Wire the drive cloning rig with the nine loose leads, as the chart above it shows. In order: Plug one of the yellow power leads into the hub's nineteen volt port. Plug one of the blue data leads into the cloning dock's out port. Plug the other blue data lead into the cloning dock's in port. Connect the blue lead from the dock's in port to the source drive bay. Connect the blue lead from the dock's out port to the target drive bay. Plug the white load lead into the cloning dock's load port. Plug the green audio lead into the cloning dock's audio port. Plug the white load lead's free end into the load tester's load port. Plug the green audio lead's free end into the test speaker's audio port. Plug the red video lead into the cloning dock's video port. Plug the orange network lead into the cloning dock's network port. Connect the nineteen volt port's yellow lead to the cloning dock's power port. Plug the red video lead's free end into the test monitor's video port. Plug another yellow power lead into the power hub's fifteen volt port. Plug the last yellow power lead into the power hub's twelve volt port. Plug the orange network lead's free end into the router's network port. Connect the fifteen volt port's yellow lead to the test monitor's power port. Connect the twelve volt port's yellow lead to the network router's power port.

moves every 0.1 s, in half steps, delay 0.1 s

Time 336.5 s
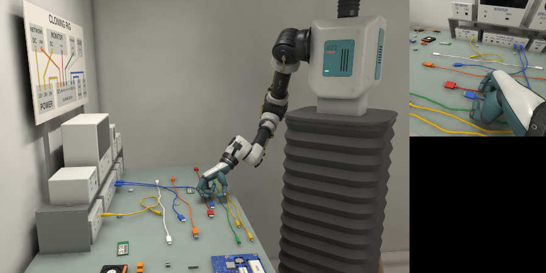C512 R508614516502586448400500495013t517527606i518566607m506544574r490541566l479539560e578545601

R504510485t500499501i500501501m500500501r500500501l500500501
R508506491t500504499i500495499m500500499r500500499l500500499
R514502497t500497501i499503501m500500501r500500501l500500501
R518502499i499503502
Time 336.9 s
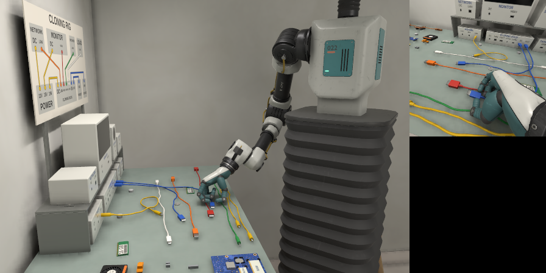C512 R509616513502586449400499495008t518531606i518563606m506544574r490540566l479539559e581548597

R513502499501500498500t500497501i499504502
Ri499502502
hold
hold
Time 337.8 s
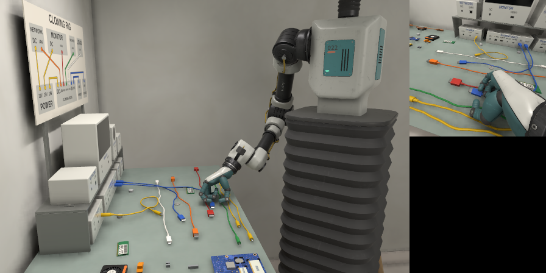C512 R511616513502586448400499495011t518529606i518565606m506544574r490540566l478539560e583548597

R501498498501500498500i499501503
hold
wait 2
R503500499
R501498498501500498500i500501500
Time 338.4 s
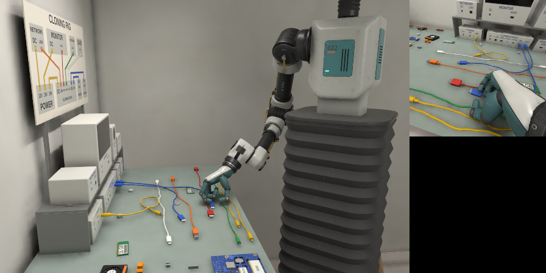C512 R511615513502586449400499495011t518529606i517565609m506544574r490540566l478539560e582548597

R494498498
R486498496501498498500
R484500497
R488500497
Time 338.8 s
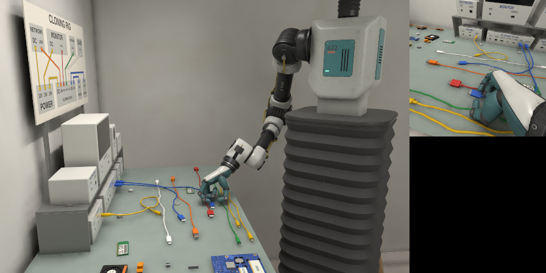C512 R509615513504586449400500494011t518529606i517566609m506544574r490540566l478539560e581548597

R494504498i500500499
R499506497i500499499
R501506498
R502504496
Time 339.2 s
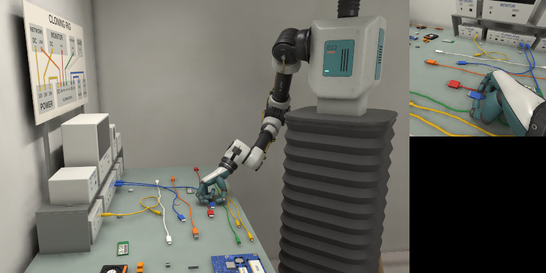C512 R508617513504586449400501494011t518528606i517566608m506544574r490540566l478539560e579548597

R502502496
R503500497
R507500499
R510502498
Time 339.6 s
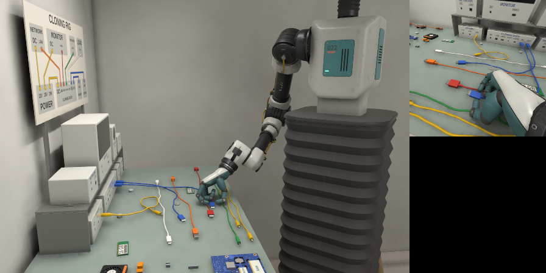C512 R508617513504586449400500494011t518528606i517566608m506544574r490540566l478539560e580548596

R510502498
R510504498
R507506499i501496499
R505508498i501495499
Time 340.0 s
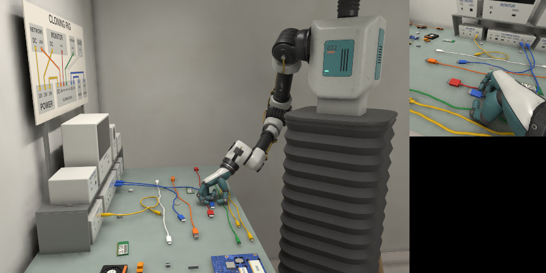C512 R509617513503586449400500494013t518528606i517569608m506544574r490540566l478539560e581548596

Rt500505500i500498499
Rt500504500i500499500
hold
Ri500499500
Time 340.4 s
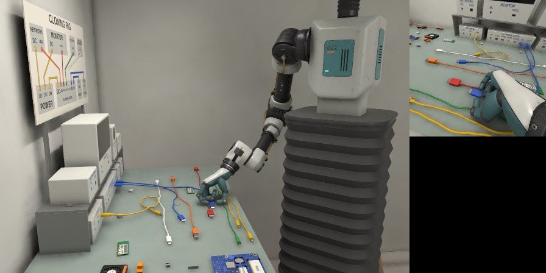C512 R509617513503586449400500494010t518532606i517570608m506544574r490541566l478539560e581548596

Ri500499500
Rt500497500
Rt500498499i500497499m500500499r500500499l501500499
Rt500501500i500500501m500499500l501500500
Rm500500501
Rm500500501r500499500
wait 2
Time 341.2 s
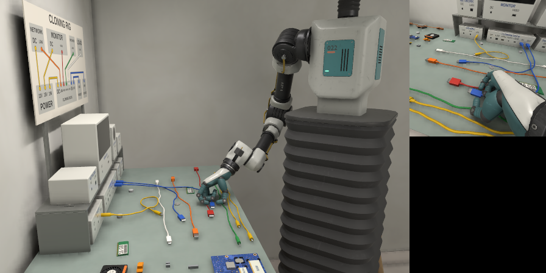C512 R510617513503586449400500493010t518532606i517571607m506543575r490540567l479539560e581548596

hold
Rt500497499i500499500m500500499r500500499
Rt500501498i500495499m500500497r500500497l500500498
Rt500505497i501492498
Rt500507497i501491497m500500497r500500497l501500497
Rm500500497r500500497l501501497
Rt501503499i501493498m500500497r500500497
Rt500493503i500501502m500500503r500499502l500500503
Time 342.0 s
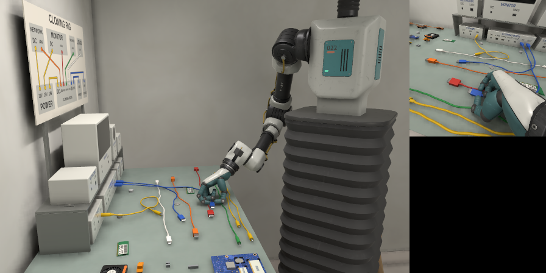C512 R509618513503586449400500493003t518537603i518566605m506543571r490541564l479539557e581548596

Rt500497502i500497501m500500502r500499501l500500502
Rt500502500i501493499m500500499r500500498l500500499
Rt500507497i501492498
Ri501491497m500500497
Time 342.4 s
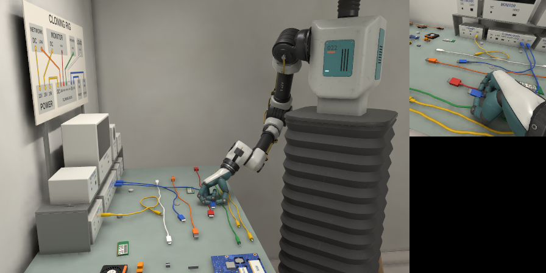C512 R510617513503586449400500493005t518534605i518566606m506543571r490540564l479540558e581548596

Rt500504498m500500497r500500497l501501498
Rm500500497l501501498
R501498498500500500500m500500497r500501497l500501498
Rm500500497r500501497l500500498
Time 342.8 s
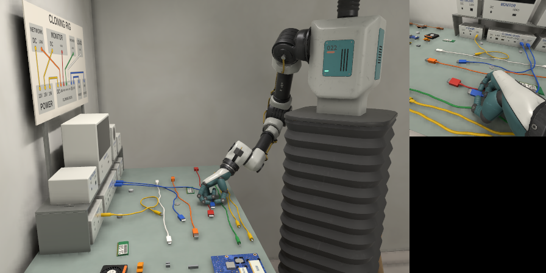C512 R509618513503586449400500493002t518537604i518565606m506543567r490541560l479540554e581548596

Ri502491497l500500498
Rt501506498m500501498r500501498l500501498
Rr500501498
Ri501492497m500501499l500501499
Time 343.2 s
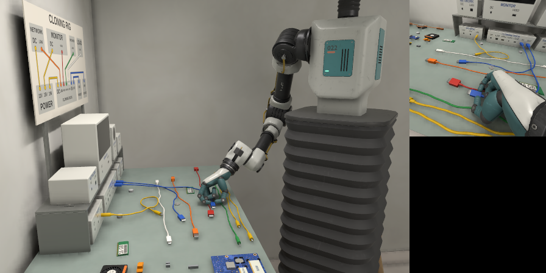C512 R509617513503586449400500493003t518536605i518563607m506544564r490542557l478541552e581548596

R502498496
hold
Rr500501500
Ri501493497
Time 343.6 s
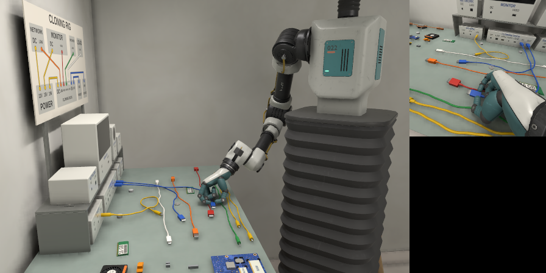C512 R509617513503586449400500493003t518536605i518563607m506545563r490543556l478542551e581548596

hold
Rt500505497
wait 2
R502492496t501506498i501492497
R499486497t501506497
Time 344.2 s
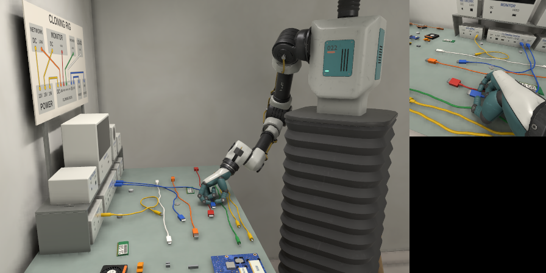C512 R509617513503586449400500493003t518536605i518563607m506545563r490543556l478542551e581548596

R496482498t500507497i501492497
R490484498500502500500i501492496
R480490500500504500500
R471494503500504500500
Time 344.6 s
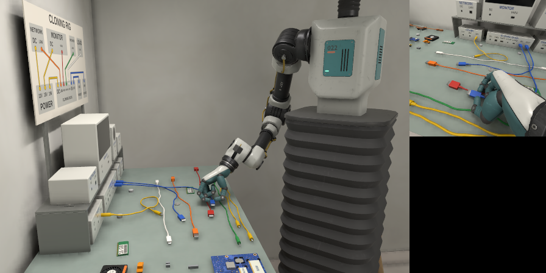C512 R508615513503586449400500494003t518536606i518563607m506545563r490543556l478542551e580547598

R468498504500504500500
R473498502500504500500
R485496500500504500500
R494496498
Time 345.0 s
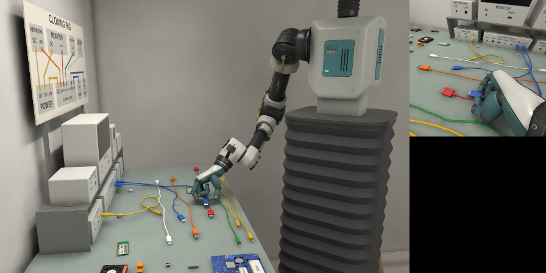C512 R503615514502586448400500497003t518536606i518563607m506545563r490543556l478542551e574547598

hold
hold
hold
R487500499502502501500
R476502501502504501500
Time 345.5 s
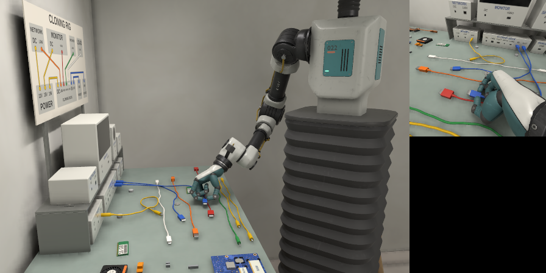C512 R502614514501586448400500498003t518536606i518563607m506545563r490543556l478542551e574547598

R470504500500506500500
R473506502500506500500
R483508499
R492510499t501506497i501494497
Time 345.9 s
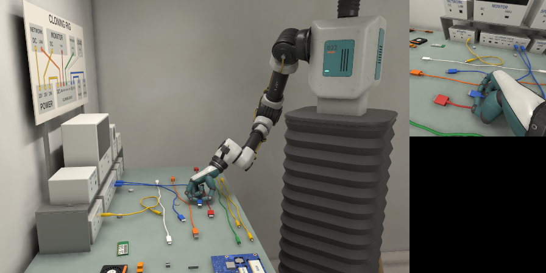C512 R497616515500586449400500501003t518536606i518563607m506545563r490543556l478542551e570547597

Rt500502499i500498499
R501502498t500499500i500501500
Rt500496502i500503500
hold
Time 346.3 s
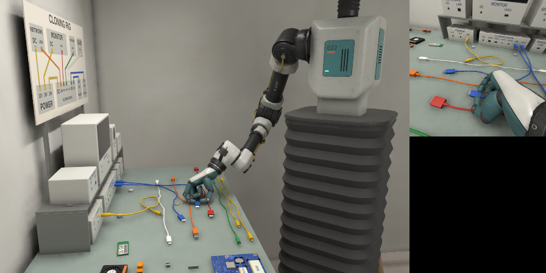C512 R496617515499586449400500501003t518535605i518563607m506545563r490543556l478542551e570548596

Rt500497500
Rt500497500m500499504r500498503l501498502
Rt500497499m500498507r500497504l500499503
Rm500498507r500498506l501498506
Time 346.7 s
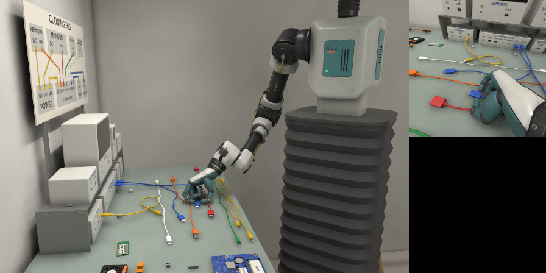C512 R496617515499586449400500501009t518531606i518566608m506544564r490542557l478541551e570548596

Rt500498500m500500506l500500504
R502500496m500501504l500500502
R502502496m500501503r500500502l500500502
R500504496r500500502
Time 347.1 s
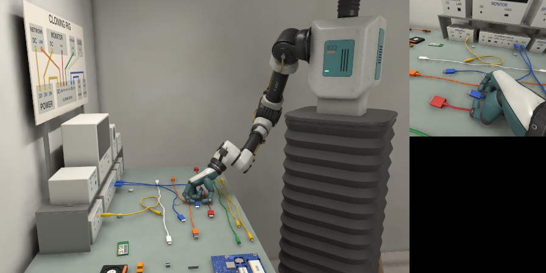C512 R496617515499586449400500501011t518529606i518566608m506543572r490540563l478540557e570548596

Rm500500501r500500502
Rr500500502l500500501
hold
Rt500505500i500495500l501499501
hold
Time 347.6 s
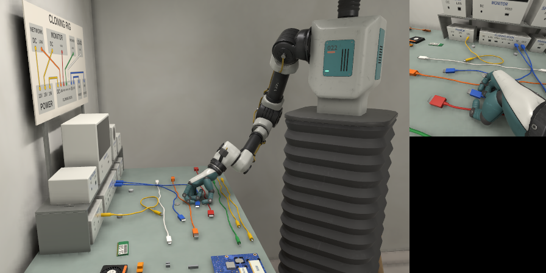C512 R496618515499586449400500501011t518528606i518566607m506543574r490540566l478540559e570549596

hold
Ri501495500
Ri501495500
Rt500501500i500499500
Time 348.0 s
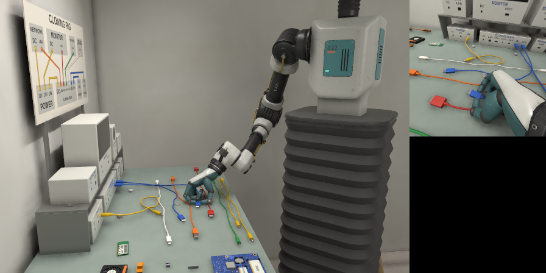C512 R496618515499586449400500501006t518531606i518561608m506543574r490540566l479539559e570549596

Rt500503498i501496498m500500499r500500499
Rt500507496i501493496m500500497r500500497l500500498
Rt500510495i501490495
Rt500509496m500500497r500500497l501500497
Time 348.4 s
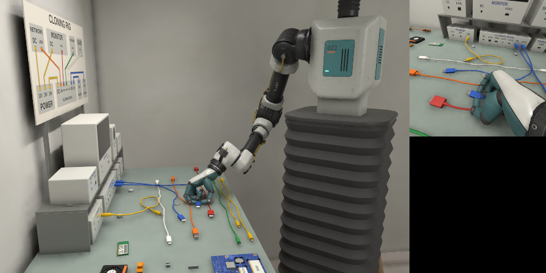C512 R496618515499586449400500501004t518532606i519559608m506543573r490540565l479539559e570549595

Rm500500497r500500497
Ri502490495m500500497l501501497
Rt500509496m500500497r500500497
hold
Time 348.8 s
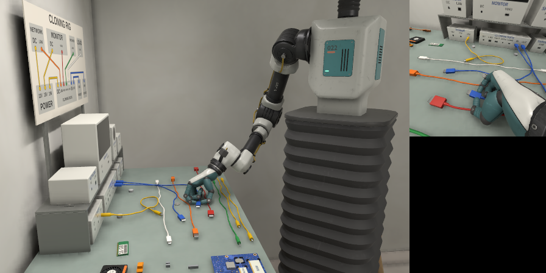C512 R496618515499586449400500501004t518533606i518559608m506544568r491540560l480540555e570549595

R500494500t501515493i503485492m500500497r500501497l500500498
R500484500500502500500t502519489i504481488m500500497
R498472504500504500500t502518490i504482489l500500498
R494462508500506500500t501514493i503486492m500501498r499501498l500501498
R486454522500512500500t500510495i502490494m500501498
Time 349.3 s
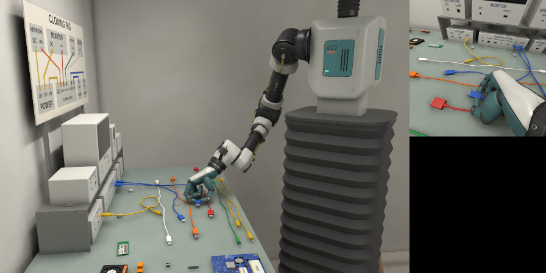C512 R496615515498586449400500503004t518533607i518559608m506544565r491541558l479540553e570548597

R477440538500520500500r499501499
R471432553502528501500m500501499r500502499l500501499
R467428557502530501500t501511495i502489494
R471436548500528500500t501513493i503487492l500501500
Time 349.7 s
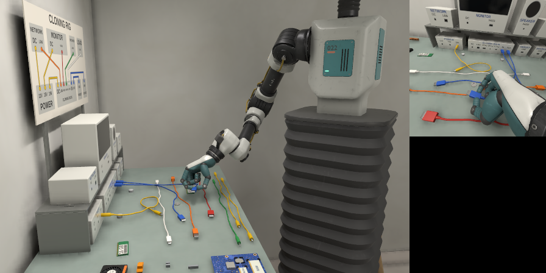C512 R492605522492586449401500515004t518533607i518559609m506545563r490542556l479541551e561537606

R476448535500520500500t501515492i503485491
R487468520500514500500t502517491i503484490
R495484507t502518490i501482488
R500494500t503517490i503482488
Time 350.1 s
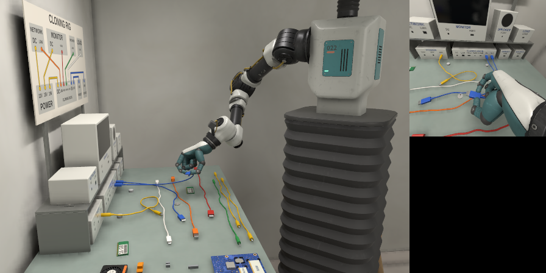C512 R486595531485586451404500529004t517533606i519559609m506545562r490543556l478542551e543518613

Rt502513493i503486492l500500499
Rt501510495i502490494
hold
B500496493
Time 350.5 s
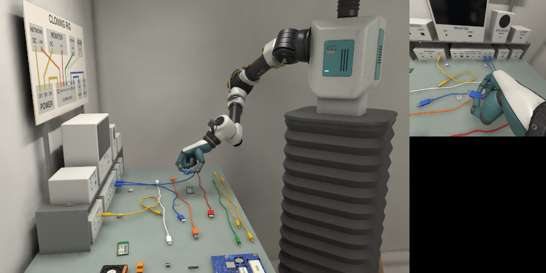C512 R486594531484586451405500530004t518533607i518559609m506545562r490543556l478542550e542517613

B500487480
B499477464
B499471456
B499473458
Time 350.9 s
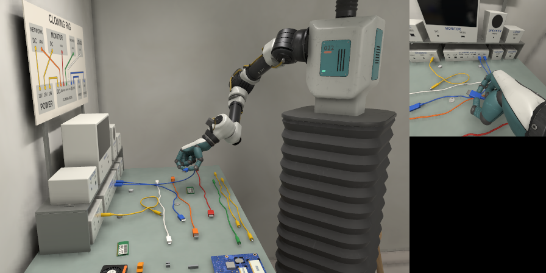C512 R484594540482586452406499535005t518533607i518559609m506545562r490543556l478542550e543516620

B499480469
hold
R510492487501500503500
hold
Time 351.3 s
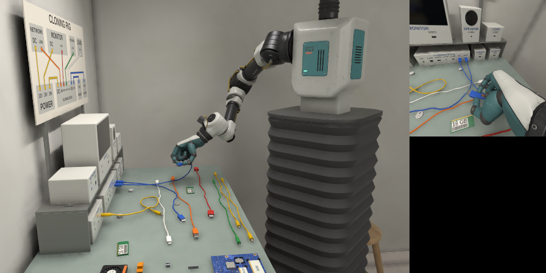C512 R478595559478586454410500543005t518533607i518559609m506545562r490543556l478542550e545517631

hold
hold
hold
hold
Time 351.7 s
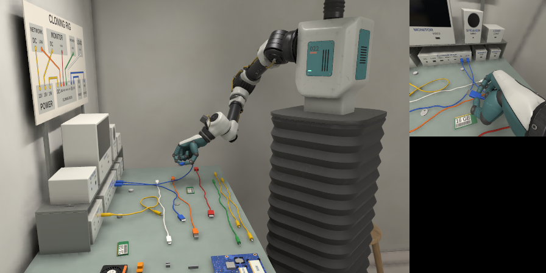C512 R479594557477586454410499543005t518533607i518559609m506545562r490543556l478542550e546518631

hold
hold
hold
hold
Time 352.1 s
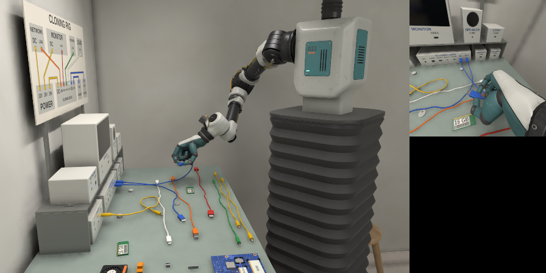C512 R479595557477586454410499543005t518533607i518559609m506545562r490543556l478542550e546517631

R492494503500508500500
R482490512500518500500
R471484518500530500500
R461480525502540501500
